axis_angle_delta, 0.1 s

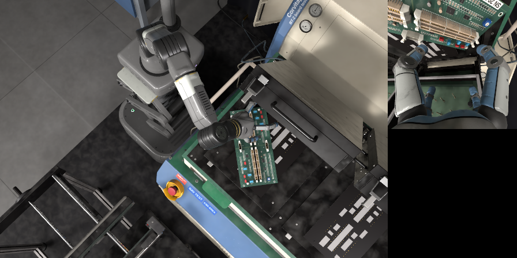R 483 13 514, 20 75 -63, -51 63 59, 113, tips 0 -64 123, 63 0 123, 0 63 123, -63 0 123. Camera 583 -391 1658, -19 20 -96, 73 69 0

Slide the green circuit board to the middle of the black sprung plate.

position: 0.1 0.5 0.1; rotation: -0.01 -0.18 0.98 7.6; gripper: 11.3; thumb: 0.0 0.0 0.0; index: 0.0 0.0 0.0; middle: 0.0 0.0 0.0; ring: 0.0 0.0 0.0
